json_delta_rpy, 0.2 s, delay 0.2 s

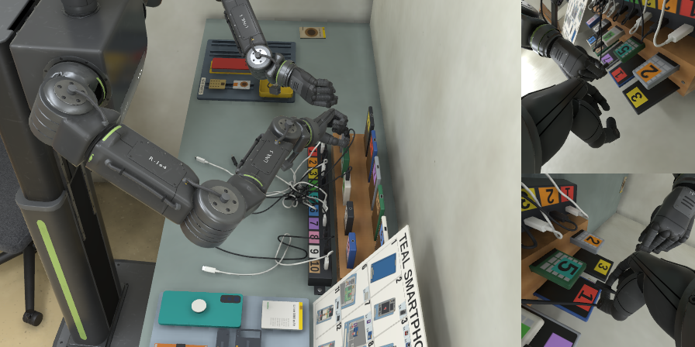R 588 86 162, 92 5 -38, -5 100 0, 0, tips 15 29 90, 15 47 91, 6 37 55, -8 35 48, -18 35 44. L 553 207 190, 96 23 -14, -23 97 0, 6, tips 14 -26 90, 15 -53 92, 5 -37 62, -9 -34 55, -18 -32 50. Base. Camera 492 -991 1109, -7 70 -71, 99 11 0

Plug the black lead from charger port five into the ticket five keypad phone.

{"right": {"position": {"x": 1.1, "y": 0.0, "z": -4.5}, "rotation": {"roll": 0.1, "pitch": -1.3, "yaw": 0.0}, "grip": 0.01}}
